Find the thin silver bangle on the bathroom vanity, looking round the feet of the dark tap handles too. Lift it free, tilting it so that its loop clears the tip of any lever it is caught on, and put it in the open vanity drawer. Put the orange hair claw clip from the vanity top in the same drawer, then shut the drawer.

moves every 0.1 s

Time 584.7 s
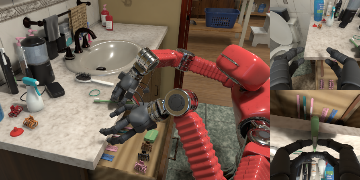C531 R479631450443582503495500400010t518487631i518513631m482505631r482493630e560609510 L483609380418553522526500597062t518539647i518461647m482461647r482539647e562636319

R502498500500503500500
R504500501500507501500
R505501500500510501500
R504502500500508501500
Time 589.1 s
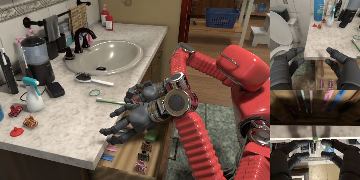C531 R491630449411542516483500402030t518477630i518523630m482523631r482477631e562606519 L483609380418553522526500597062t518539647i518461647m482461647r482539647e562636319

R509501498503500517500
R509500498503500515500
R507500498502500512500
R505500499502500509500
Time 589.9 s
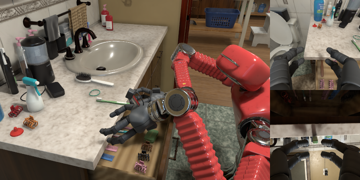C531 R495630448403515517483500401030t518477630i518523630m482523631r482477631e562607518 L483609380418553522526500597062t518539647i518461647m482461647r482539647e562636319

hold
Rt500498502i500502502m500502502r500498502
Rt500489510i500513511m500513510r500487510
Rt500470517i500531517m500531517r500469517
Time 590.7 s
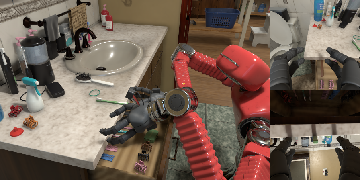C531 R495630448403515517483500401126t518427647i518571647m482571647r482430647e562607518 L483609380418553522526500597062t518539647i518461647m482461647r482539647e562636319

hold
Ri500502500
Rr500499500
Ri500499500r500501500
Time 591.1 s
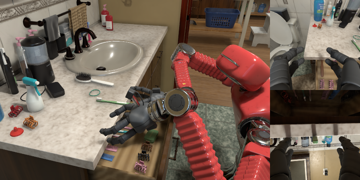C531 R495630448403515517483500401126t518426646i518575646m482574647r482426646e562607518 L483609380418553522526500597062t518539647i518461647m482461647r482539647e562636319

Rt500510503i500493502m500493502r500507502
Ri500493502
Rt500510503i500493502m500493502r500507502
Rt500510503i500493502m500493502r500507502
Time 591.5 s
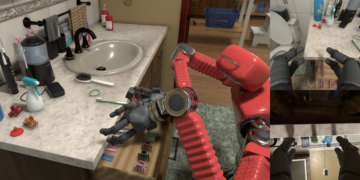C531 R495630448403515517483500401114t518437650i518567649m482567649r482434648e562607518 L483609380418553522526500597062t518539647i518461647m482461647r482539647e562636319

Rt500509502i500493502m500493502r500507502
Ri500493502m500493502r500507502
Rt500504501i500493502m500493502r500507502
Rt500504500i500493501m500493501r500507501
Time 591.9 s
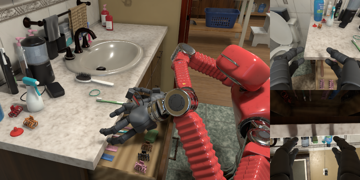C531 R495630448403515517483500401098t518445652i518559651m482559651r482442651e562607518 L483609380418553522526500597062t518539647i518461647m482461647r482539647e562636319

Rt500504500i500493501m500493501r500507501
Ri500493501m500493501r500507501
Rt500504500i500493501m500493501r500507501
Rt500504500i500493501m500493501r500507501
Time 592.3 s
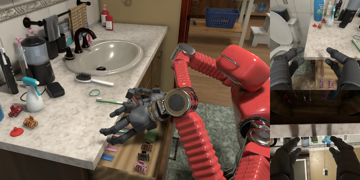C531 R495630448403515517483500401085t518450651i518551652m482550652r482450652e562607518 L483609380418553522526500597062t518539647i518461647m482461647r482539647e562636319

Rt500493495i500514495m500515495r500486495
R500499500t500494495i500515494m500515494r500485494
R500500499t500498496i500513495m500513495r500488495
Rt500506499i500502498m500503498r500498498
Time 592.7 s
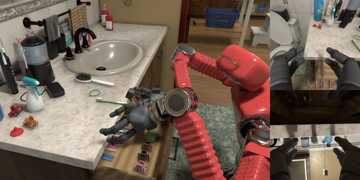C531 R495630448403515517483500401101t518446647i518562647m482562647r482438647e562607518 L483609380418553522526500597062t518539647i518461647m482461647r482539647e562636319

Rt500508500i500497499m500497499r500503499
Rt500505500i500496500r500504500
Rt500498500i500496500m500496500r500505500
Rt500495500i500495500m500495500r500505500
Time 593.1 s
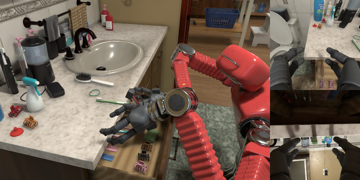C531 R495631448403515517483500401091t518451647i518558647m482559647r482443647e562607518 L483609380418553522526500597062t518539647i518461647m482461647r482539647e562636319

Rm500495500r500505500
Ri500495500m500495500r500505500
Rt500501500i500495500m500495500r500505500
Ri500495500m500495500r500505500
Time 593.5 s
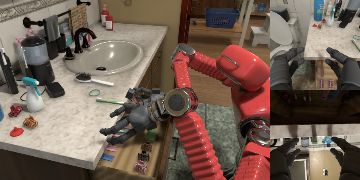C531 R495631448403515517483500401088t518449647i518552647m482553647r482449647e562607518 L483609380418553522526500597062t518539647i518461647m482461647r482539647e562636319

Rt500502500i500495500m500495500r500505500
Rt500502500i500495500m500495500r500505500
Rt500502500i500495500m500495500r500505500
Rt500503500i500495500m500495500r500505500
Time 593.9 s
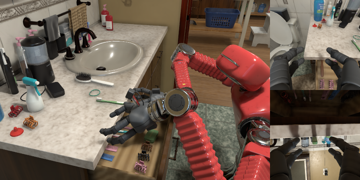C531 R495631448403515517483500401080t518451647i518547647m482547647r482455647e562607518 L483609380418553522526500597062t518539647i518461647m482461647r482539647e562636319

Rt500503500i500495500m500495500r500505500
Rt500503500i500495500m500495500r500505500
Rt500503500i500495500m500495500r500505500
Rt500503500i500495500m500495500r500505500
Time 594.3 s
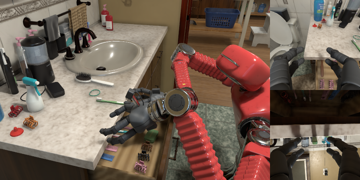C531 R495631448403515517483500401070t518455647i518541647m482541647r482460647e562607518 L483609380418553522526500597062t518539647i518461647m482461647r482539647e562636319

Rt500504500i500495500m500495500r500505500
Rt500505500i500495500m500495500r500505500
Rt500505500i500495500m500495500r500505500
Rt500505500i500495500m500495500r500505500
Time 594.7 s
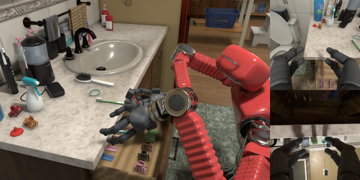C531 R495631448403515517483500401061t518460647i518536647m482536647r482465647e562607518 L483609380418553522526500597062t518539647i518461647m482461647r482539647e562636319

Rt500505500i500495500m500495500r500505500
Rt500505500i500495500m500495500r500505500
Rt500505500i500495500m500495500r500505500
Rt500505500i500495500m500495500r500505500
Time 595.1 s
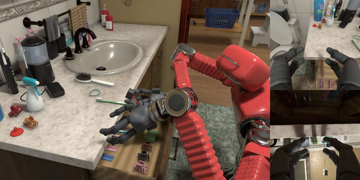C531 R495631448403515517483500401048t518466647i518530647m482530647r482471647e562607518 L483609380418553522526500597062t518539647i518461647m482461647r482539647e562636319

Rt500505500i500495500m500495500r500505500
Rt500505500i500495500m500495500r500505500
Rt500505500i500495500m500495500r500505500
Rt500505500i500495500m500495500r500505500
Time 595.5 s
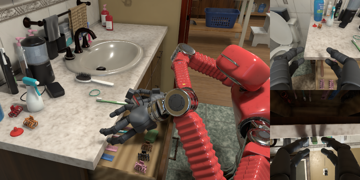C531 R495631448403515517483500401036t518473647i518524647m482524647r482477647e562607518 L483609380418553522526500597062t518539647i518461647m482461647r482539647e562636319

Rt500505500i500495500m500495500r500505500
Rt500505500i500495500m500495500r500505500
Rt500505500i500495500m500495500r500505500
Rt500505500i500495500m500495500r500505500
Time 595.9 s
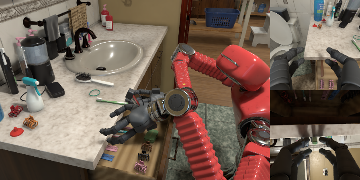C531 R495631448403515517483500401025t518478647i518519647m482519647r482482647e562607518 L483609380418553522526500597062t518539647i518461647m482461647r482539647e562636319

Rt500505500i500495500m500495500r500505500
Rt500505500i500495500m500495500r500505500
Rt500505500i500495500m500495500r500505500
Rt500505500i500495500m500495500r500505500
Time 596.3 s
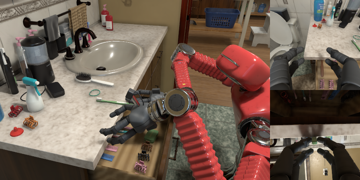C531 R495631448403515517483500401012t518485647i518513647m482513647r482489647e562607518 L483609380418553522526500597062t518539647i518461647m482461647r482539647e562636319

Rt500505500i500495500m500495500r500505500
Rt500501500i500499500m500495500r500505500
Rt500500499m500495500r500505500
Rt500502499i500497499r500502500
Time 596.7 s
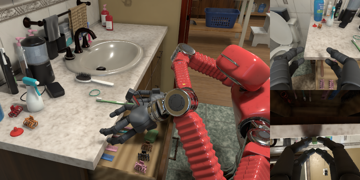C531 R495631448403515517483500401011t518485647i518513647m482508647r482493647e562607518 L483609380418553522526500597062t518539647i518461647m482461647r482539647e562636319

Rt500512495i500484493m500487493r500513493
Rt500522490i500470484m500474484r500526484
Rt500528484i500461474m500466475r500535474
Rt500527485i500462475m500467477r500533476
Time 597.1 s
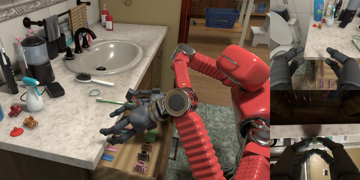C531 R495631448403515517483500401007t518488646i518511647m482505645r482495645e562607518 L483609380418553522526500597062t518539647i518461647m482461647r482539647e562636319

hold
hold
hold
hold
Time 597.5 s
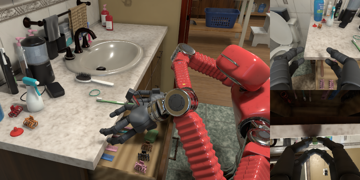C531 R495631448403515517483500401007t518489646i518511647m482505645r482496645e562607518 L483609380418553522526500597062t518539647i518461647m482461647r482539647e562636319

hold
hold
hold
hold
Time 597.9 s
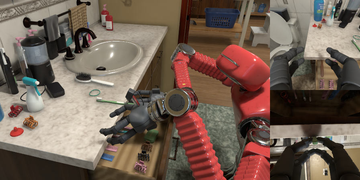C531 R495631448403515517483500401007t518489646i518511647m482505645r482496645e562607518 L483609380418553522526500597062t518539647i518461647m482461647r482539647e562636319

R501496500
R501493500
R501489500
R501485500e504491500
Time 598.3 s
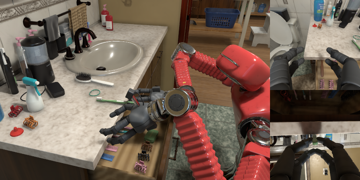C531 R495628448403516517483500401007t518489646i518511647m482505645r482496645e562606518 L483609380418553522526500597062t518539647i518461647m482461647r482539647e562636319

R500480501e505489500
R500476502e506488503
R499475504e506489504
R499474504
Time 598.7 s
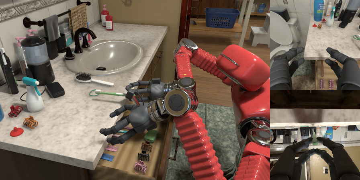C531 R494618449403515517483500401007t518489646i518511647m482505645r482496645e565601519 L483609380418553522526500597062t518539647i518461647m482461647r482539647e562636319

R500479503
R500484503500499500500
R500490501
hold
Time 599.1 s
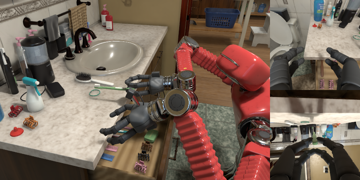C531 R494613450403516516484500401007t518489646i518511647m482505645r482496645e566599521 L483609380418553522526500597062t518539647i518461647m482461647r482539647e562636319

hold
hold
hold
R500497505t500530482i500457469m500463472r500537471
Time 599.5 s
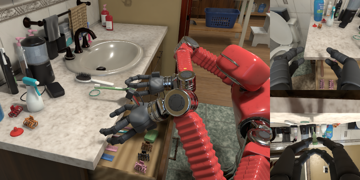C531 R494613450403516516484500401007t518489646i518511647m482505645r482496645e566599521 L483609380418553522526500597062t518539647i518461647m482461647r482539647e562636319

R498496511499501501500t500531481i500456467m500462470r500539469
R495493519498501501500
R493491526497500501500i500455466
R491488534495500502500
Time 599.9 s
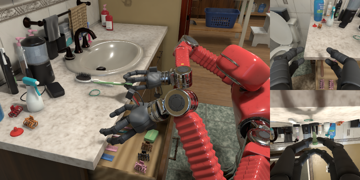C531 R491610460402515516483496402006t518489646i518511647m482505645r482496645e567599528 L483609380418553522526500597062t518539647i518461647m482461647r482539647e562636319

R489487539494501502500e509502532
R489487539495501502500
R489487540495501502500
R488487541494501502500
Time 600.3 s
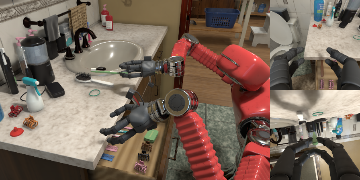C531 R486606475402514517482488402006t518489646i518511647m482505645r482496645e571601542 L483609380418553522526500597062t518539647i518461647m482461647r482539647e562636319

R489487541494501502500
R489487541495501502500e512506526
R489488541495502502500e514505526
R489490541494502502500e513508525
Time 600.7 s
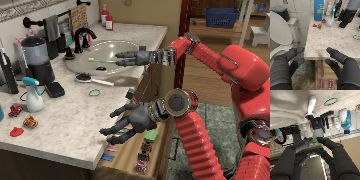C531 R480601495402513518480479404006t518489646i518511647m482505645r482496645e576604554 L483609380418553522526500597062t518539647i518461647m482461647r482539647e562636319

R489494540494501502500e512511524
R488497541493502501500e511512522
R488501541493503501500e509512518
R487502542493503501500
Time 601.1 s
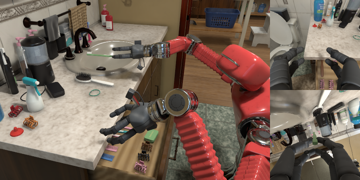C531 R475601512403513519477469408006t518489646i518511647m482505645r482496645e581609563 L483609380418553522526500597062t518539647i518461647m482461647r482539647e562636319

R487505543493503501500
R488504542492502502500
R488504540493502502500
R487505541493503501500e508511512
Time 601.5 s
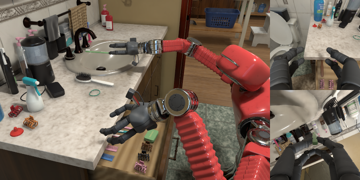C531 R468604531403514521475458413006t518489646i518511647m482505645r482496645e584616570 L483609380418553522526500597062t518539647i518461647m482461647r482539647e562636319

R488505540493503501500e506509509
R488504538494503501500e506508508
R488506535495502500500
R487508529496502500500
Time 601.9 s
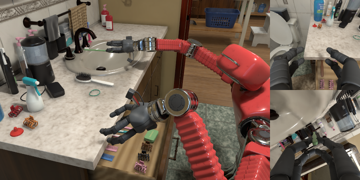C531 R462607547404516524472451418006t518489646i518511647m482505645r482496645e586619574 L483610380418553522526500597062t518539647i518461647m482461647r482539647e562635318

R488508525497502500500
R488508522498502500500
R488508520498501500500
R488509520498501499500
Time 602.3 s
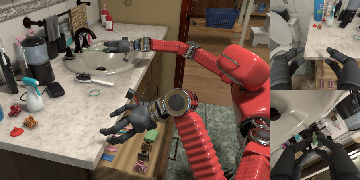C531 R457611556405517525470448420006t518489646i518511647m482505645r482496645e585622574 L483609380418553522526500597062t518539647i518461647m482461647r482539647e562635318

R489509520
R491506515499501500500
R493505512
R496502508
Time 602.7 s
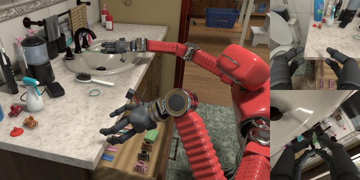C531 R453615562405518526468447421006t518489646i518511647m482505645r482496645e584624573 L483609380418553522526500597062t518539647i518461647m482461647r482539647e562635318

R499500504500501500500
R500499502
hold
R501498500
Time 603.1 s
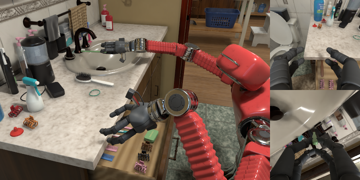C531 R452615564405518527468447421006t518489646i518511647m482505645r482496645e583625573 L483609380418553522526500597062t518539647i518461647m482461647r482539647e562635318

hold
hold
hold
R499499501499500500500
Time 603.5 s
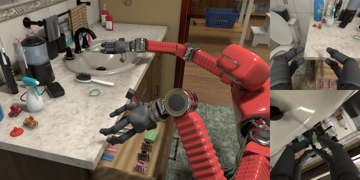C531 R452615563405518527468447422006t518489646i518511647m482505645r482496645e583625573 L483609380418553522526500597062t518539647i518461647m482461647r482539647e562635318

R496501502498499501500
R493504504497499502500
R490505506496499503500
R488506507496499503500e495504496
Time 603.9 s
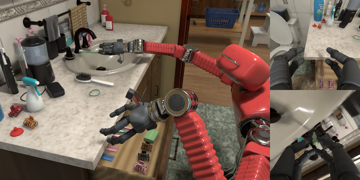C531 R448618565404517524470442424006t518489646i518511647m482505645r482496645e582626572 L483609380418553522526500597062t518539647i518461647m482461647r482539647e562635318

R488507507496499502500
R489505507497500502500
R490503505498500502500
R490502504
